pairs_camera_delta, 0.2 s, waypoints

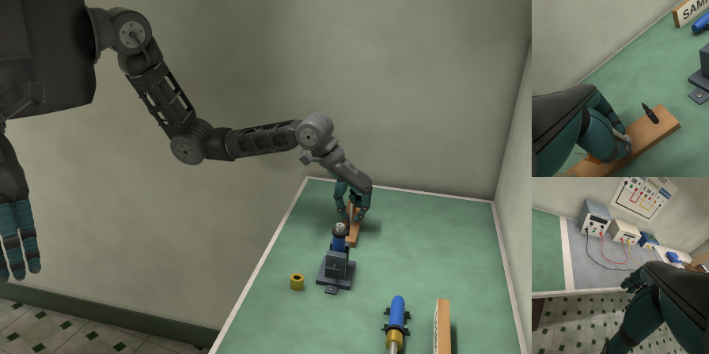R -309 82 627, 0 90 43, 53 37 -76, 96, tips 15 -12 123, 21 106 124, 4 106 125, -13 107 122. L 204 92 1184, -1 90 43, -94 -16 32, 5, tips 15 -32 124, 16 -60 125, 6 -43 73, -10 -40 65. Base. Camera 633, 0 -90 -43

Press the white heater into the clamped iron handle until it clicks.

L: position x=+0 y=-1 z=+0 rotation rx=+0.0 ry=+0.0 rz=-0.1 grip=-2 thumb thumb_x=+0 thumb_y=-1 thumb_z=+0 index index_x=+0 index_y=+2 index_z=+1 middle middle_x=+0 middle_y=+0 middle_z=+0 ring ring_x=+0 ring_y=+1 ring_z=+0 | base forward=+0 left=+0 turn_left=+0.0
